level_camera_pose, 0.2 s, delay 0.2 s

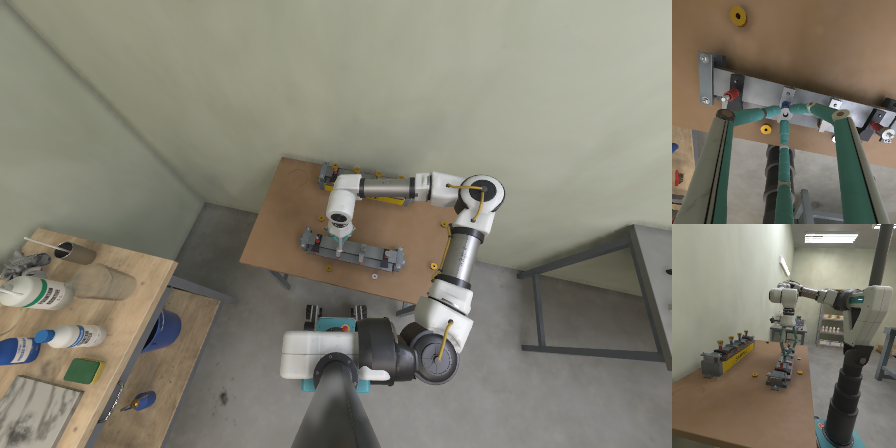R 12 919 338, 0 100 0, 87 0 -49, 15, tips 0 -12 199, 14 8 200, -12 8 199. Base. Camera 1025, 0 91 41, 100 0 0
R503730334500600500587500451015t500500500i500500500m500500500 B500500500

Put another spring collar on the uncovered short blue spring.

R503731334500600500587500451001t500510497i484490494m512493495
